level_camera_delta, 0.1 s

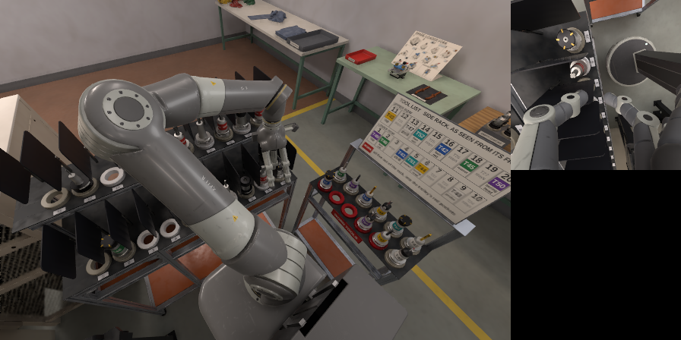R 50 607 523, -1 100 0, 29 0 -96, 25, tips 0 -26 176, 30 124 157, 0 23 178, -30 124 157. Base. Head -40 52. Camera 1842, 0 79 62, 100 0 0

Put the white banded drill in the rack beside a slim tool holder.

R566500500500507499499t500500500i500500501m500499500r500499500
